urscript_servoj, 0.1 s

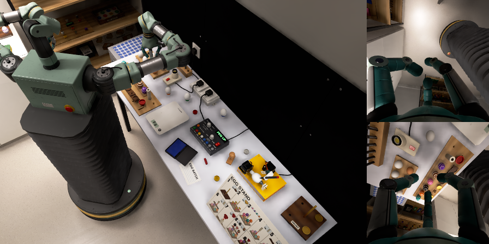R joints 91 58 -83 112 -128 120 59, 448 -306 262, 0 -1 -100, -71 71 -1, 45, tips 0 -30 147, 27 15 146, -26 15 146. L joints 102 61 -97 119 -118 110 -68, 419 300 267, 0 0 -100, -1 -100 0, 10, tips 0 0 147, 16 -10 109, -16 -10 108. Torso joints 396. Base. Camera -754 -710 1362, 57 11 -81, 18 -98 0
servoj([1.5845, 1.0100, -1.4543, 1.9608, -2.2387, 2.0933, 1.0254]) # right
rq_move(175) # right
set_thumb([0.000, -0.030, 0.147]) # right
set_index([0.027, 0.015, 0.146]) # right
set_middle([-0.026, 0.015, 0.146]) # right
servoj([1.7845, 1.0600, -1.6928, 2.0765, -2.0672, 1.9120, -1.1829]) # left
rq_move(238) # left
set_thumb([0.000, 0.000, 0.147]) # left
set_index([0.016, -0.010, 0.109]) # left
set_middle([-0.016, -0.010, 0.108]) # left
set_torso([0.396])
set_base([0.000, 0.000, 0.0000])

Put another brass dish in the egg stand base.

servoj([1.5617, 0.9801, -1.4507, 1.9654, -2.2471, 2.0792, 1.0618]) # right
rq_move(176) # right
set_index([0.026, 0.014, 0.146]) # right
set_middle([-0.025, 0.015, 0.146]) # right
rq_move(237) # left
set_index([0.016, -0.010, 0.108]) # left
set_middle([-0.017, -0.010, 0.108]) # left
